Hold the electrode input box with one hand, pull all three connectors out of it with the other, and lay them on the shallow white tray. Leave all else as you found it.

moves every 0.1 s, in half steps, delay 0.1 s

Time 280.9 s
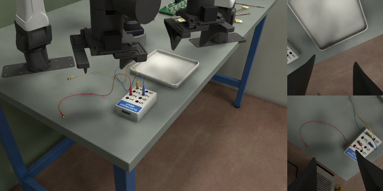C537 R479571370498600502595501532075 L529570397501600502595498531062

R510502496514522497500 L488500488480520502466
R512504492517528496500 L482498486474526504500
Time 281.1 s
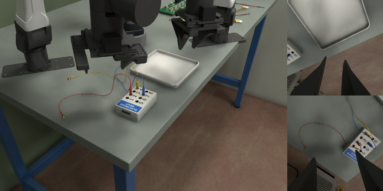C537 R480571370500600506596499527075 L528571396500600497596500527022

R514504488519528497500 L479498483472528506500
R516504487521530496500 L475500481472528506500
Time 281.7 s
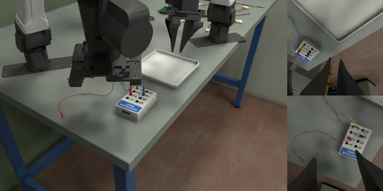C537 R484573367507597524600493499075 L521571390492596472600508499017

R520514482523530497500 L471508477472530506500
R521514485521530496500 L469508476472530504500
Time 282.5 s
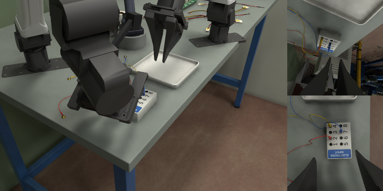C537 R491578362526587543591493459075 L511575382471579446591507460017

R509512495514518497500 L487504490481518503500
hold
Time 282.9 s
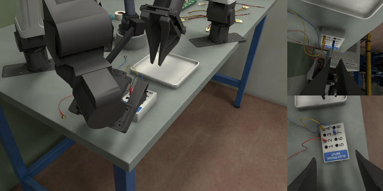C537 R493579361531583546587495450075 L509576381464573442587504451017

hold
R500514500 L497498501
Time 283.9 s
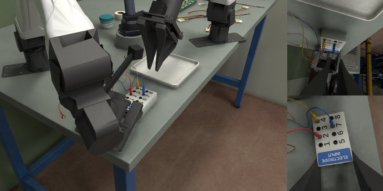C537 R493592361533582547586495449059 L507579379465575444587503451017

R496512498502500501490 L488510493
R496512498502502501490 L492508494504500500500
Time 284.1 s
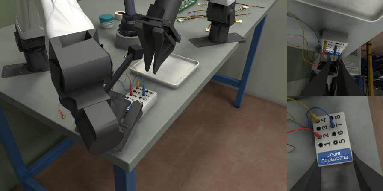C537 R493592362533582547586495449059 L506580378465576446587504450017

R498512499501500503500 L495506496
R495520496498498506500 L498504495
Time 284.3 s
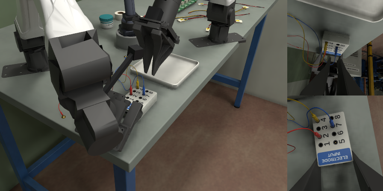C537 R493592362533582547586495449059 L505581378465577446587505450017

R490530487492498508500
R483546478486496512500
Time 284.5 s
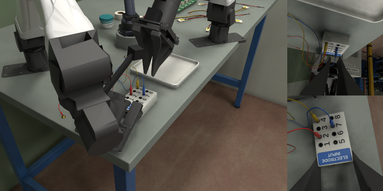C537 R493592361533582547586495449059 L505581377465577446587505451017

R479562472480492518500
R475576466476492520500
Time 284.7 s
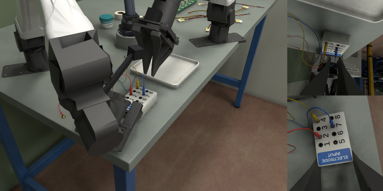C537 R492592361532582547586495449059 L505581377465577446587505451017

R469584459473492523500
R468588458471490523500
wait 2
L495514487493500506500
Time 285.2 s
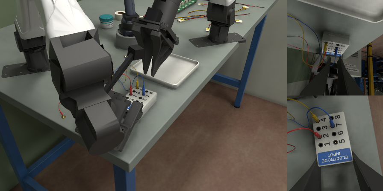C537 R492593361532583546586495450059 L505581377465577446587505451017

L488526476485500509500
L486534470483500510500
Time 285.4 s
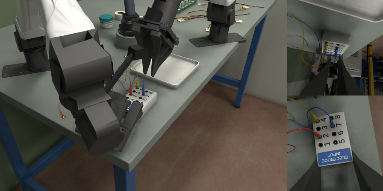C537 R492593361532583546586495450059 L505581377464576445587505451017

L488532471486498507500
L488526471490498504500
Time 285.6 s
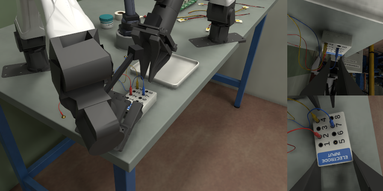C537 R492593361532583546586495450059 L503584374462571441587505450017

L491522475
hold
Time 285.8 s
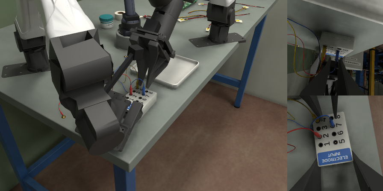C537 R492593361532583546586495450059 L502586371461568438587505451017

hold
L500500494500500500500
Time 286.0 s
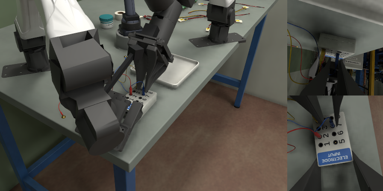C537 R492593361532583546586495450059 L501588370461568438587505451017

L500500494500500500483
hold
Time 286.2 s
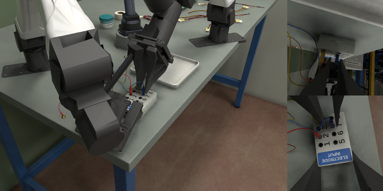C537 R492593361532583546586495450059 L501588370461568438587505451017

hold
hold
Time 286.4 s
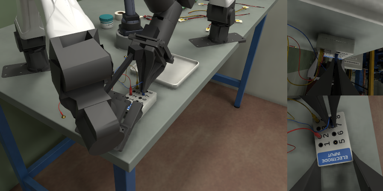C537 R492593361532583546586495450059 L501588369461568438587505451004

L499498497
L497486497497500503500
L494470493493500506500
L494452489489500506500
L492434484485500509500
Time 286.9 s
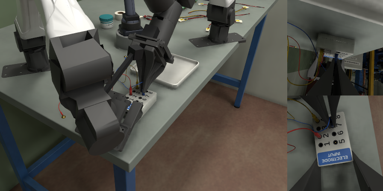C537 R492593361532583546586495450059 L501588370461567438587505451004

L489418480482500512500
R468588456470492524500 L482408480479500515500
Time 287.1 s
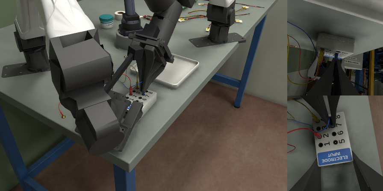C537 R492593361532583546586495450059 L501587369461567437587505451004

L484428480
hold
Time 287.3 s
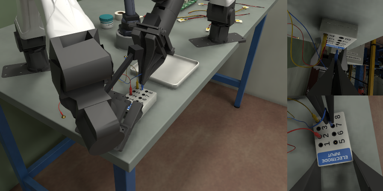C537 R493593361532583546586495450059 L500579368458561434587506450004

hold
hold
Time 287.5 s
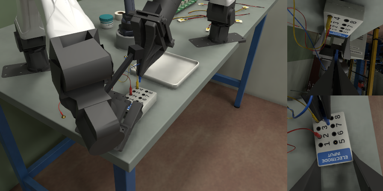C537 R492593361532583546586495450059 L499575367456558431586506450004

hold
hold
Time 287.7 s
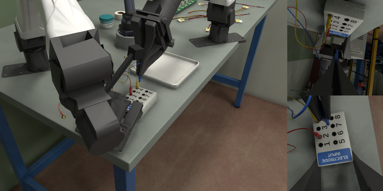C537 R492593361532583546586495450059 L499575367456558431586506450004

L510504524504500495500
L520506550512500492500
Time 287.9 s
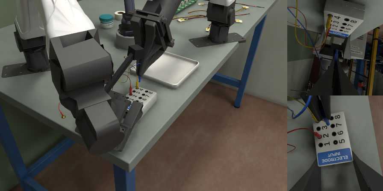C537 R492593361532583546586495450059 L499575367456558431586506450004

L528508579522502488500
L527508591529500482500
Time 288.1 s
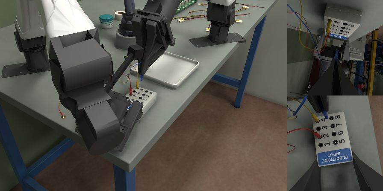C537 R492593361532583546586495450059 L500576371458561433587506450004

L521508595535500478500
L514508592537500479500
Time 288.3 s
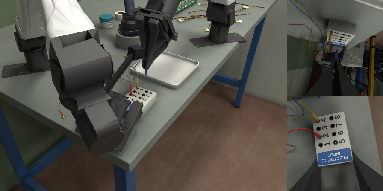C537 R492593361532583546586495450059 L503577379461569440587506450004

L512508581537500479500
L512510570535500478500
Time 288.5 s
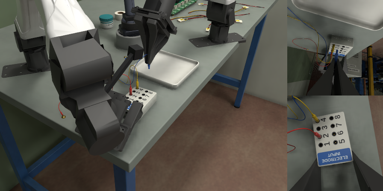C537 R492593361532583546586495450059 L505578388466579449587505451004

L513512562537500479500
L512514559537500479500
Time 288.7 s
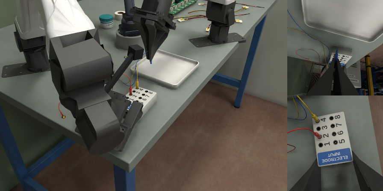C537 R492593361532583546586495450059 L506579395473587459587504451004

L515516558537500479500
L516520561538500477500
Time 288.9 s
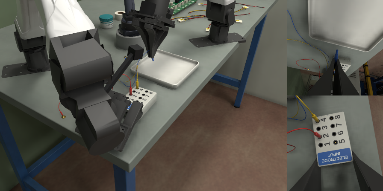C537 R492593361532583546586495450059 L508580400479593470587504452004

L515520558540502478500
L514522556539502479500
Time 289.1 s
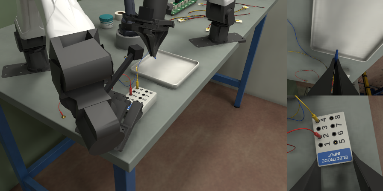C537 R492593361532583546586495450059 L509582406487597481588503452004

L509526545536500480500
L507532535534500482500
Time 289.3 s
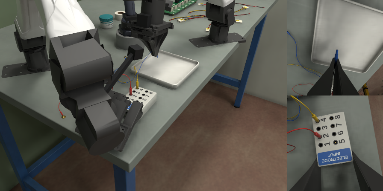C537 R492593361532583546586495450059 L511584411494600494587503451004

L500538520528500486500
L498536510520500489500
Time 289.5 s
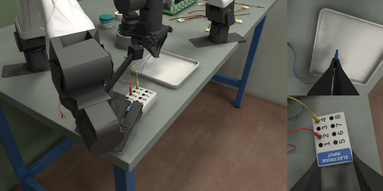C537 R492593361532583546586495450059 L512587415500600505588502452004

L498524506512500492500
L497510501
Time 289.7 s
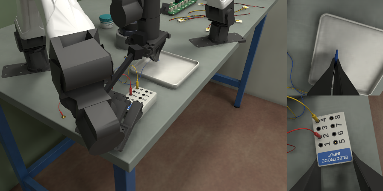C537 R492593361532583546586495450059 L512591416505599512588502452004

hold
hold
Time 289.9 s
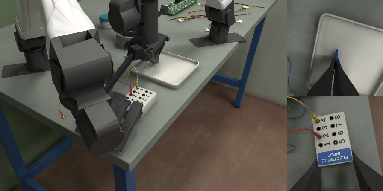C537 R492593361532583546586495450059 L512592416506599514588501452004

L499504502504500502512
hold
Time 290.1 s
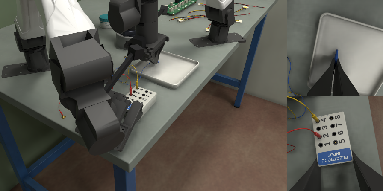C537 R492593361532583546586495450059 L512592416506599514588501452004

L501504503503500499500
hold
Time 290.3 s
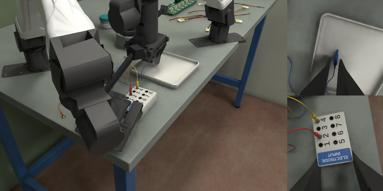C537 R492593361532583546586495450059 L512592416505599514588503452016

L503502499
L503482499497500501500
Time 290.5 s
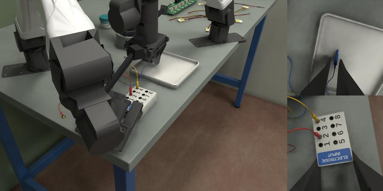C537 R492593361532583546586495450059 L512592416505599514588502452016

L500462500490500504500
L497444486478498510500
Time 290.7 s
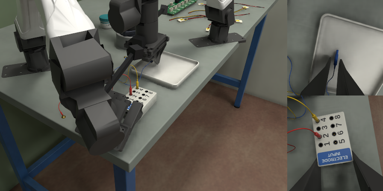C537 R492593361532583546586495450059 L512591416506599514588502452016

L494438472470498516500
L493450460466500518500
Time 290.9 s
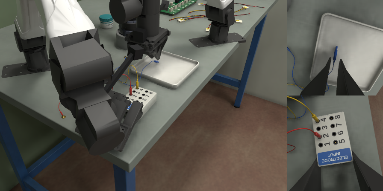C537 R492593361532583546586495450059 L512586415502600508588502452016

L492466458466500520500
L491478455466500520500
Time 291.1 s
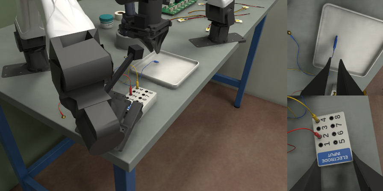C537 R492593361532583546586495450059 L511581411496600497588502452016

L493480454466500520500
L492480451464500520500
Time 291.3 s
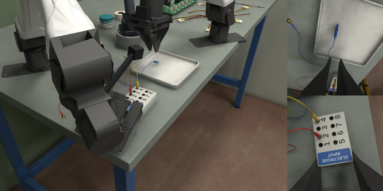C537 R492593361532583546586495450059 L510579407489598486588503452016

L492478451464498520500
L494480452464498520500
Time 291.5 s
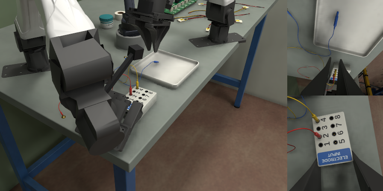C537 R492593361532583546586495450059 L509577403482595475587504452016

L493484449466500520500
L487492443466500518500
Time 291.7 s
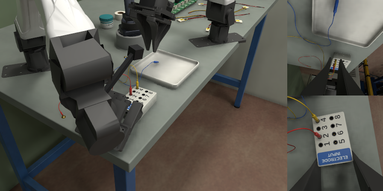C537 R492593361532583546586495450059 L508575398476590464588504452016

L479502437467500517500
L475510440475500513500
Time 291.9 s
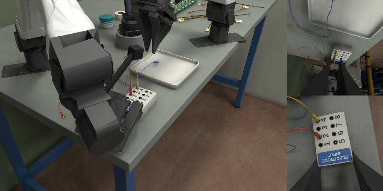C537 R492593361532583546586495450059 L506574393470584455587505451016

L476516449483500510500
L486514466490498504500
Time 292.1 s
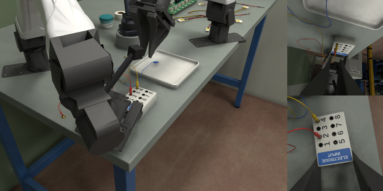C537 R492593361532583546586495450059 L503575388466578448587505451016

hold
hold
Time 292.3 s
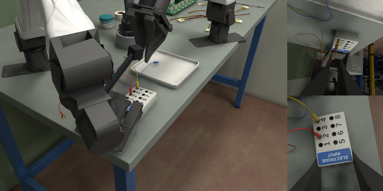C537 R492593361532583546586495450059 L501576384464575445587505451016

hold
L503506497
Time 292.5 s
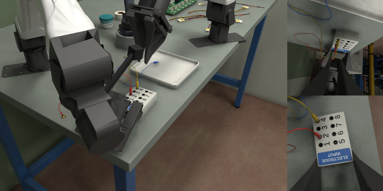C537 R492593361532583546586495450059 L501576383464575444587505451016

hold
hold
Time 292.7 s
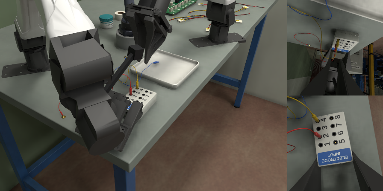C537 R492593361532583546586495450059 L501576383464575444587505451016

hold
hold
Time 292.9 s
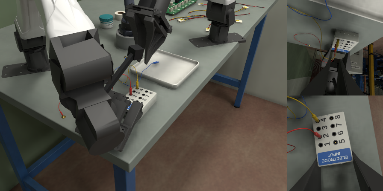C537 R492593361532583546586495450059 L501576383464575444587505451016

hold
hold
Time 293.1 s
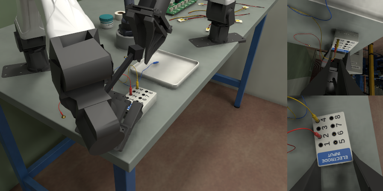C537 R492593361532583546586495450059 L501576383464575444587505451016

hold
hold
